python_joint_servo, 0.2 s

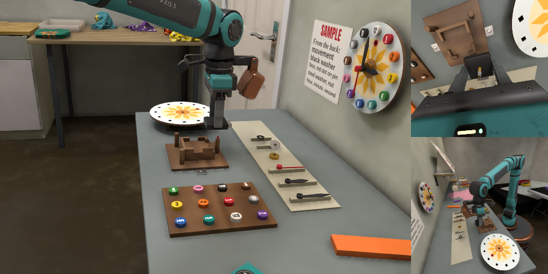R joints -27 1 106 0 72 36, 593 277 85, 1 0 -100, 15 99 1, 55. Base. Camera 288 -531 414, 30 86 -41, 95 -31 5
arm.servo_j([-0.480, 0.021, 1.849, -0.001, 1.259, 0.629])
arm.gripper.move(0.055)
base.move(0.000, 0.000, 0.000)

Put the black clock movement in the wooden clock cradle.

arm.servo_j([-0.481, -0.064, 1.956, -0.003, 1.251, 0.596])
arm.gripper.move(0.047)
